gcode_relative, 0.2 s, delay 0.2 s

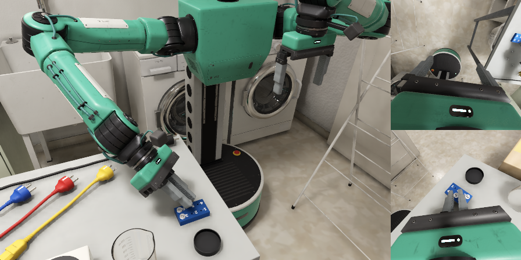R 640 -410 40, 55 53 -65, 71 -70 3, 11. L 571 -91 227, 0 0 -100, 0 -100 0, 110. Camera 1022 -559 507, -75 33 -57, 40 92 0

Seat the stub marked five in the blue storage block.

T1 G91 G1 X-0.2 Y-0.3 Z-3.3 A0.0 B0.0 C0.0 S0.3
